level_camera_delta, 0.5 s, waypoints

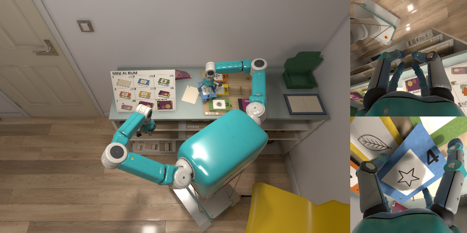R 226 1270 985, 1 100 0, -98 1 -19, 102, tips 0 -58 123, 88 0 114, 0 58 123, -91 0 113. L -166 1165 590, 1 100 -1, -93 0 -36, 22, tips 0 18 123, 18 0 123, 0 -18 123, -18 0 123. Base. Camera 1327, -1 86 51, 100 1 0

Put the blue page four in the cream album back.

R396510492501554501485t500504500i499500501m500495501r501500501 L500499501t500500500i500500500m500500500r500500500 B500500500
